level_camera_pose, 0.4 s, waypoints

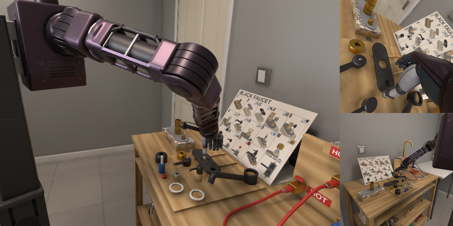R 156 379 690, 4 100 1, 47 -2 88, 71, tips 13 -2 104, 18 81 105, 3 81 106, -10 82 102, -23 82 89. Base. Camera 474, 1 31 95, 100 -3 0
R539595422504600501547498588071t500500500i500500500m500500500r500500500l500500500 B500500500

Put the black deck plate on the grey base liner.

R541598434502600500584499554071t500499500r500499500
